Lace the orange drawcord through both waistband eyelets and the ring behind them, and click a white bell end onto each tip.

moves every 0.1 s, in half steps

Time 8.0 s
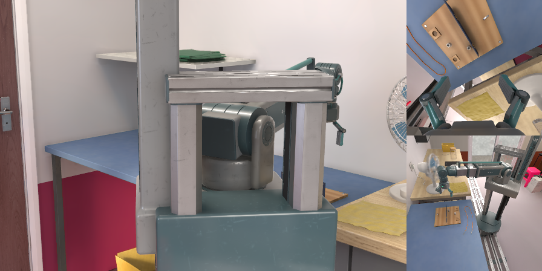C513 R598602692500600500598500521096e584548671

B560549441
B559552440
B557554440
B554557441
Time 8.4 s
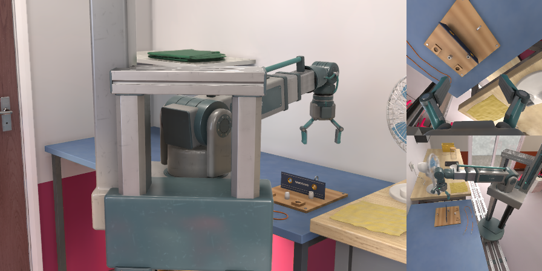C513 R597602700500600500600500504096e580548682

B551559441
B549561441
B545562441
B542563441
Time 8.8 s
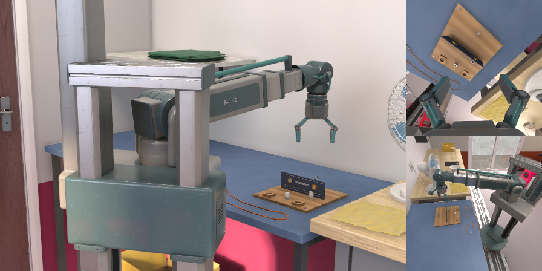C513 R593602704500600500599500487096e573548689

B538563442
R500500500 B534563443
B531562444
B527562445
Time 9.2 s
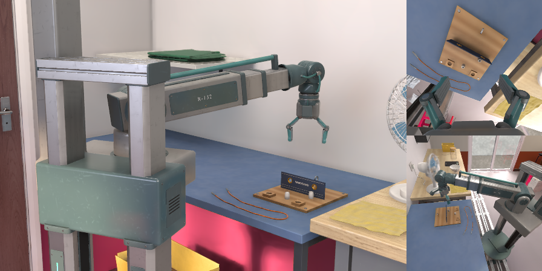C513 R587602704500600500595500470096e564548693

B523561447
B521559448
B518556450
B514554451
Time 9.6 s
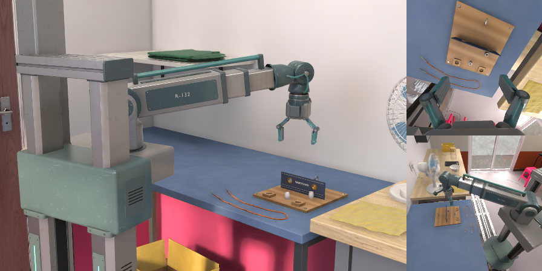C513 R578602702500600500590500456096e554548695

B511551453
B509549455
B507546457
B505543459
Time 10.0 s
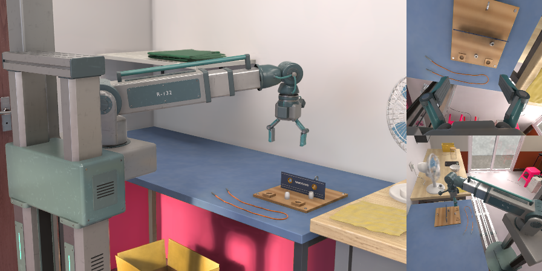C513 R569602697500600500583500444096e544548693

B503539462
B502536464
B501533466
B500530469
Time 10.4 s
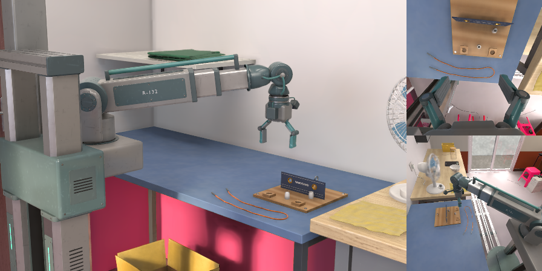C513 R561602692500600500577500436096e536548691

B499527472
B499524474
B499521477
B498518480
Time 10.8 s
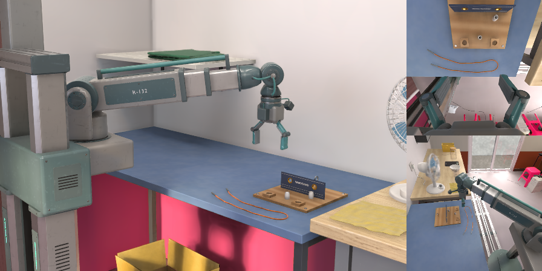C513 R555602688500600500571500430096e530548688

B498515483
B499512486
B499510489
B499507491
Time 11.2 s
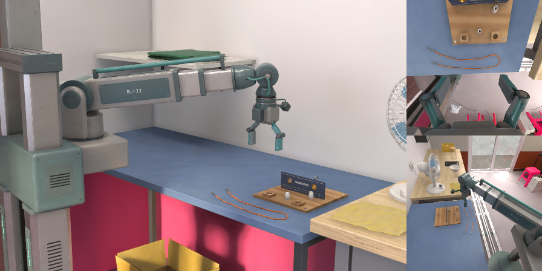C513 R551602685500600500568500427096e526548687

B499504494
hold
hold
hold
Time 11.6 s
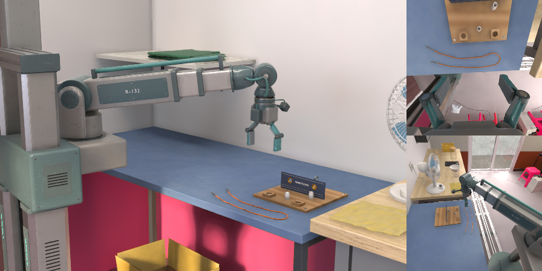C513 R550602684500600500567500426096e525548686

hold
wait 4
R507506503500500500460
R518514507500500500460
R537530511500500500460
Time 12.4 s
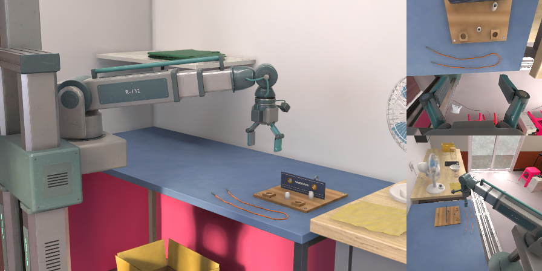C513 R551603684500600500567500426095e526549686

R555544518500500500460
R574560524500498500460
R590572529500498500460
R600580533500498500472
